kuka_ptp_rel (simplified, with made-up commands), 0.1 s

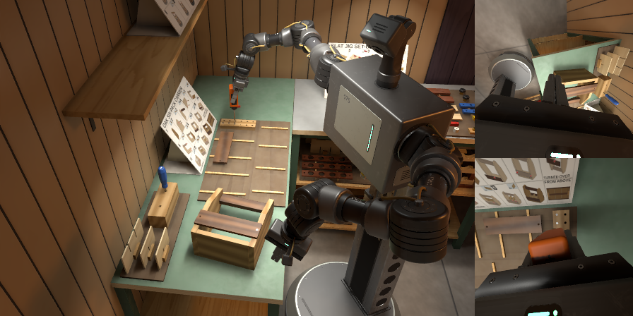R joints 99 108 -112 84 -58 0 85, 259 -776 191, 30 -11 -95, -32 -95 0, 42. L joints 115 42 -120 122 -53 0 29, 498 225 310, 21 -24 -95, 62 -72 32, 0. Torso joints 909. Base. Camera 822 851 1264, -25 -72 -65, -93 36 -3

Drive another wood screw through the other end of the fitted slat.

R: PTP_REL {A1 -0.34, A2 0.33, A3 1.64, A4 0.50, A5 -1.27, A6 -0.25, A7 0.04}
R: GRIP(31.9)
L: PTP_REL {A1 0.03, A2 0.19, A3 -0.03, A4 0.12, A5 0.01, A6 -0.03, A7 -0.08}
L: GRIP(5.0)
